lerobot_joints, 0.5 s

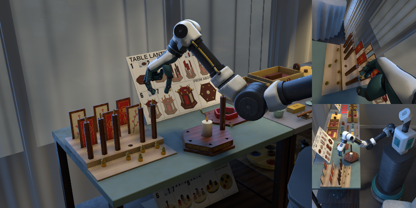R joints 61 5 78 19 -102 -18, 650 -226 216, 0 0 -100, 92 40 0, 30, tips 15 25 125, 24 69 126, 6 69 125, -10 40 66, -21 39 59. Torso joints 332. Base. Camera 77 799 611, 47 -81 -36, -88 -48 -5
{"j1.pos": 61.0, "j2.pos": 5.1, "j3.pos": 78.3, "j4.pos": 18.9, "j5.pos": -102.1, "j6.pos": -17.5, "grip.pos": 31, "thumb_x.pos": 15.1, "thumb_y.pos": 24.6, "thumb_z.pos": 124.7, "index_x.pos": 23.9, "index_y.pos": 69.1, "index_z.pos": 125.6, "middle_x.pos": 6.4, "middle_y.pos": 69.1, "middle_z.pos": 125.3, "ring_x.pos": -9.7, "ring_y.pos": 40.1, "ring_z.pos": 66.2, "little_x.pos": -21.0, "little_y.pos": 39.5, "little_z.pos": 59.3, "t1.pos": 332.2, "forward.pos": 0.0, "left.pos": 0.0, "turn_left.pos": 0.0}

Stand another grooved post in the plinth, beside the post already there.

{"j1.pos": 70.3, "j2.pos": 0.4, "j3.pos": 54.9, "j4.pos": 17.7, "j5.pos": -89.6, "j6.pos": -25.5, "grip.pos": 31, "thumb_x.pos": 15.2, "thumb_y.pos": 24.2, "thumb_z.pos": 124.7, "index_x.pos": 23.9, "index_y.pos": 69.2, "index_z.pos": 125.6, "middle_x.pos": 6.4, "middle_y.pos": 69.0, "middle_z.pos": 125.4, "ring_x.pos": -9.7, "ring_y.pos": 40.1, "ring_z.pos": 65.5, "little_x.pos": -20.8, "little_y.pos": 39.5, "little_z.pos": 59.4, "t1.pos": 332.2, "forward.pos": 0.0, "left.pos": 0.0, "turn_left.pos": 0.0}
